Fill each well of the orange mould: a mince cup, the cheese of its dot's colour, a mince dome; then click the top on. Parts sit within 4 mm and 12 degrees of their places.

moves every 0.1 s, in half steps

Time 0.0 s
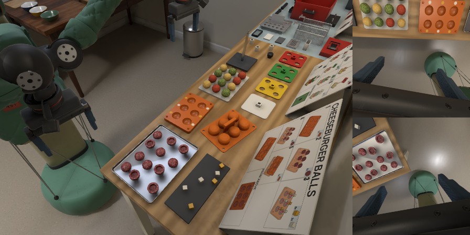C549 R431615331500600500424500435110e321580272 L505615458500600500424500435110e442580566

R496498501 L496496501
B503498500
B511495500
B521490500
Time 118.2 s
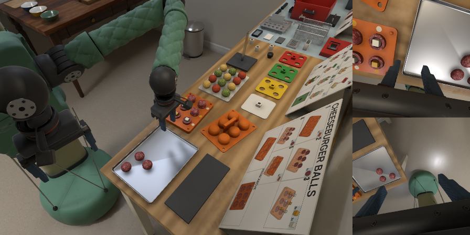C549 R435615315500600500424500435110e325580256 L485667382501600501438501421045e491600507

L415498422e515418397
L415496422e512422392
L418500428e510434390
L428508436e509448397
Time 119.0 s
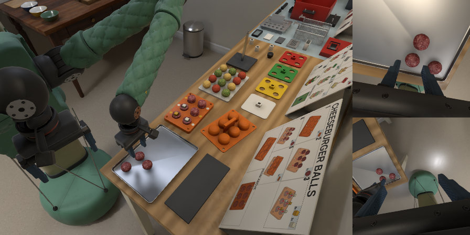C549 R435615315500600500424500435110e325580256 L460672359501600500438501421045e494578474

hold
hold
hold
L498506499
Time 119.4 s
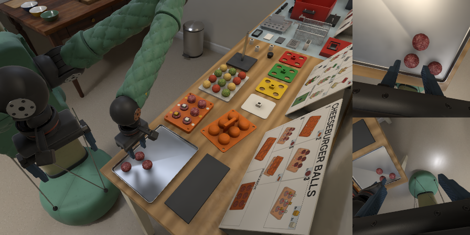C549 R435615315500600500424500435110e325580256 L460673359500600500438500421045e494578473

L498516499
L498522500
L498522500
L496520501
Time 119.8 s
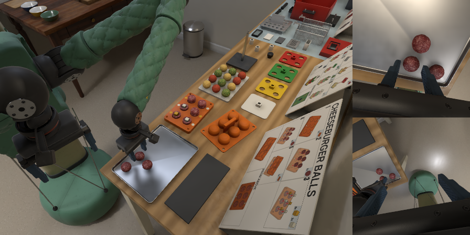C549 R435615315500600500424500435110e325580256 L460677358500600500438500421045e495579472

L496514501
L498506500500500500500
L498502500
hold
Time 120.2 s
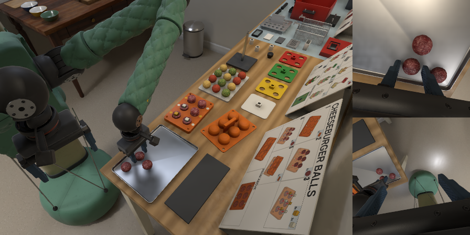C549 R435615315500600500424500435110e325580256 L460680358500600500438500421045e495580471

L496498501500500500487
hold
hold
hold
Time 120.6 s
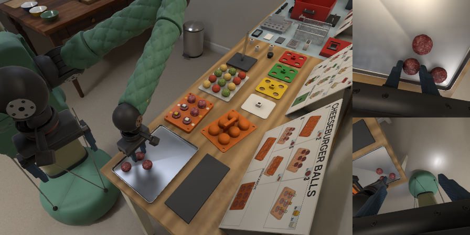C549 R435615315500600500424500435110e325580256 L460680359500600500438500421035e495580471

hold
L498496500500500500496
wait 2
L498480499
L499460502e497496505
L508440515e495502528
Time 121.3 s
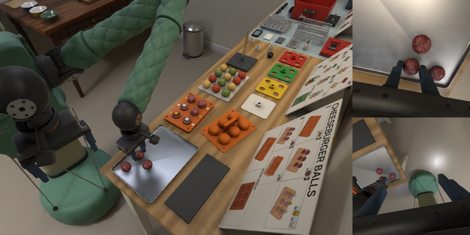C549 R435615315500600500424500435110e325580256 L460677359500600500438500421035e495579472

L518432532e493510553
L539448558e494532582
L555472579e494556600
L562490592e492574609
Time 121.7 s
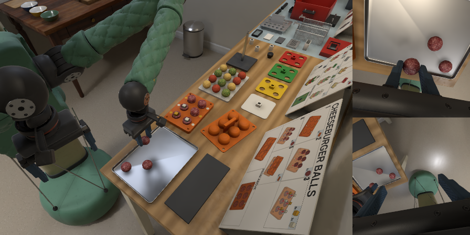C549 R435615315500600500424500435110e325579256 L468667369500600500438499421035e493585490

L565496593e490586608
L565496593e486598602
L562498592e482604593
L564498591e479614588
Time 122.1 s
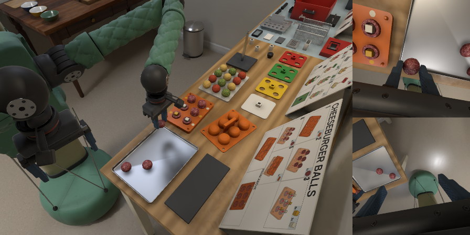C549 R435615315500600500424500435110e325580256 L481666388499600499438499422035e490607514

L565498593
L565498595
L564498591
L558504582
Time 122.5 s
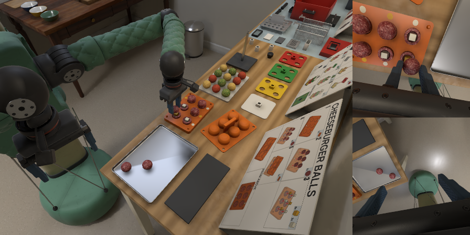C549 R435615315500600500424500435110e325580256 L495667407499600499438499422035e483635530

L549510570
L531516548
L517518527
L507512511
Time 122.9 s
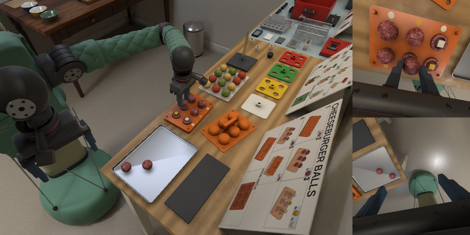C549 R435615315500600500424500435110e324580256 L503670417500600500438500421035e479652535

Le499490504
hold
hold
L498504500
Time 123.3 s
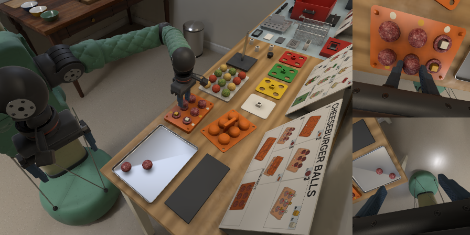C549 R435615315500600500424500435110e325580256 L503671418500600500438500421035e478652536

L498510500
L498514500
L498514500
L496508501
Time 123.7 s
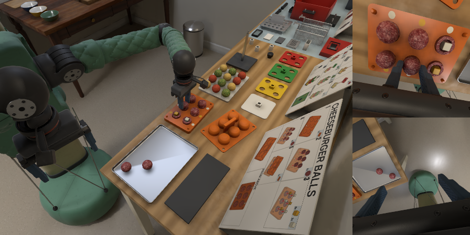C549 R435615315500600500424500435110e325580256 L503674418500600500438500421035e478653536

L496502501500500500510
hold
hold
hold
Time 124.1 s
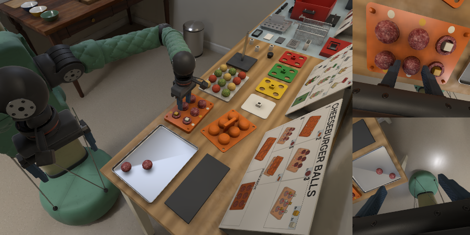C549 R435615315500600500424500435110e325580256 L503675418500600500438500421045e477653536

hold
hold
L498480499
L495462495
L483454471
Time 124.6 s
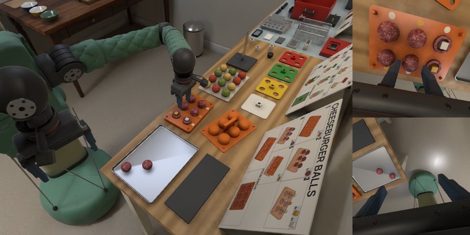C549 R435615315500600500424500435110e325580256 L503671417500600500438500421045e478652535

L467460442
L454474417
L447488404
L444496399e537338418
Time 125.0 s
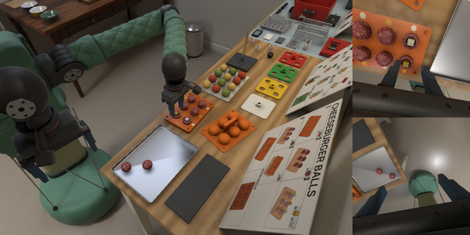C549 R435615315500600500424500435110e324580256 L494667400500600501438501421045e485626527

L443496397e535350402
L443498395e532366391
L443496395e528378382
L444498399e523396377
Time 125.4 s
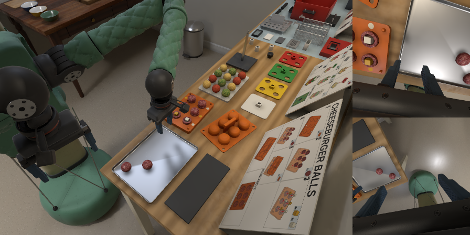C549 R435615315500600500424500435110e325580256 L483667379500600501438501421045e491597506

L446496398e518410374
L443498397e514420367
L446498400e511436370
L451508409e508452376
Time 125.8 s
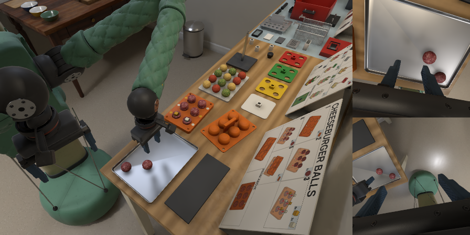C549 R435615315500600500424500435110e325580256 L472667358500600501438501421045e493579480

L459520426e509472395
L472526453e509492428
L486526477e510504456
L495516495
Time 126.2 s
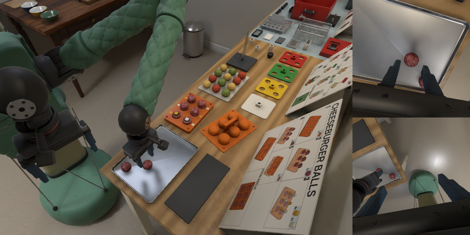C549 R435615315500600500424500435110e325580256 L468673349500600501438500421045e494575466

L496504499
hold
hold
L498506500
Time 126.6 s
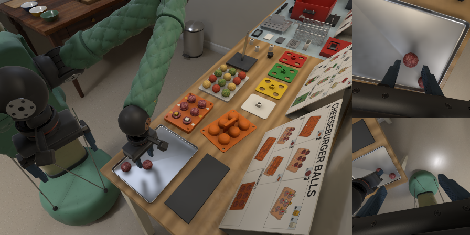C549 R435615315500600500424500435110e325580256 L467673349500600500438500421045e494575465

L500516500500500498500
L500522500
L498524500
L496520501
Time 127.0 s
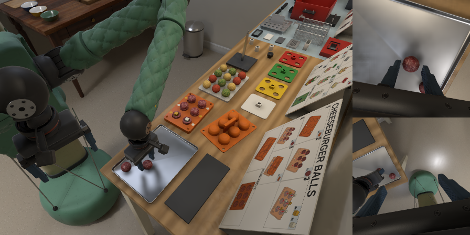C549 R435615315500600500424500435110e325580256 L468678349500600500438500421045e495576464

L496514501
L498506500
L498502500
hold
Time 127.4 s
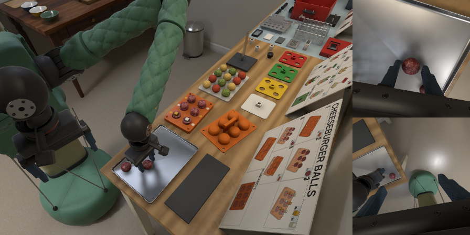C549 R435615315500600500424500435110e325580256 L468680349500600500438500421045e495577463

L498498500500500500487
hold
hold
hold
hold
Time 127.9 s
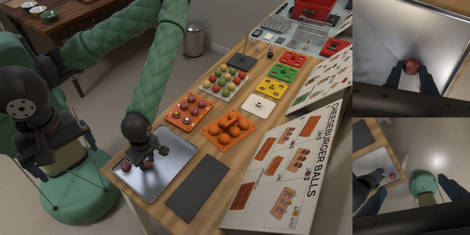C549 R435615315500600500424500435110e325580256 L468680349500600500438500421035e495577463

hold
L496478501500500500497
L499460502
L508438515e496498526
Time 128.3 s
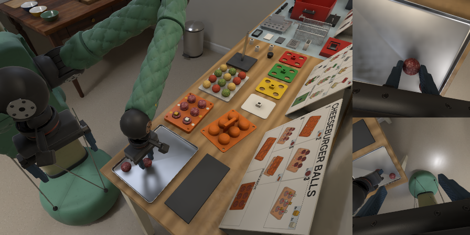C549 R435615315500600500424500435110e325580256 L468675350500600500438500422035e494576464

L520432532e496506549
L541448556e498524575
L559470578e499544593
L566488591e499560601
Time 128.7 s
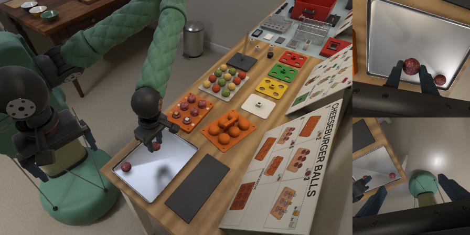C549 R435615315500600500424500435110e325579256 L478667362500600500438500422035e493581482

L566496591e496566598
L566498591e493572595
L566498589e490576593
L566496591e488582583
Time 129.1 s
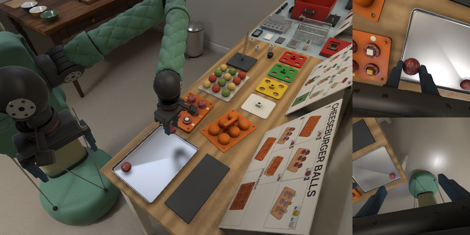C549 R435615315500600500424500435110e325580256 L492667380500600499438499422035e492596504

L566498589e486586576
L560504582
L550510566
L534516545
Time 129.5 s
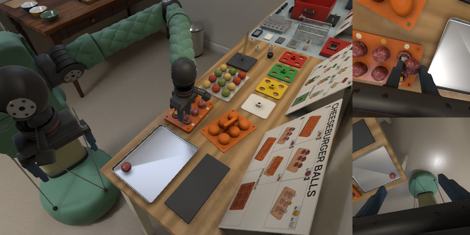C549 R435615315500600500424500435110e325580256 L504668396500600499438499421035e488615520

L517520527
L505512511
L499502502
hold
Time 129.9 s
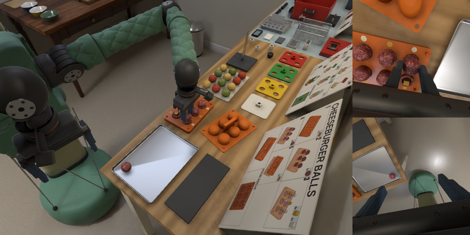C549 R435615315500600500424500435110e324580256 L506671398500600500438500422035e487620523

hold
L498504500
L496510501
L496514501
